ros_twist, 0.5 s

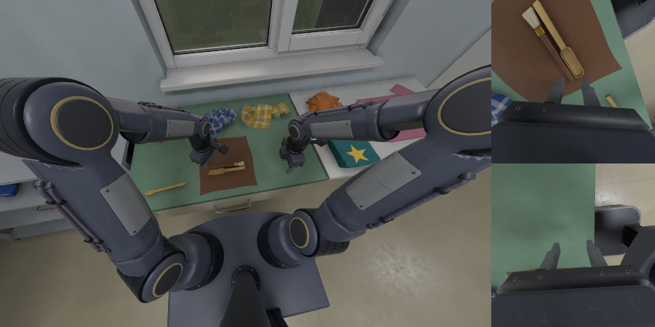R 329 -236 850, 0 0 -100, -100 0 0, 50. L 402 76 838, 0 0 -100, -79 61 0, 33. Base. Head -10 60. Camera 37 -13 1432, 49 -9 -87, -18 -98 0

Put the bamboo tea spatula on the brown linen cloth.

right_twist: {linear: {x: 0.000, y: 0.001, z: 0.000}, angular: {x: 0.00, y: 0.00, z: 0.00}}
right_gripper: {position: 0.050}
left_twist: {linear: {x: -0.028, y: 0.126, z: 0.007}, angular: {x: -0.01, y: 0.00, z: -1.29}}
left_gripper: {position: 0.040}
cmd_vel: {linear: {x: 0.000, y: 0.000}, angular: {z: 0.000}}
head: {pan: 0.00, tilt: 0.00}
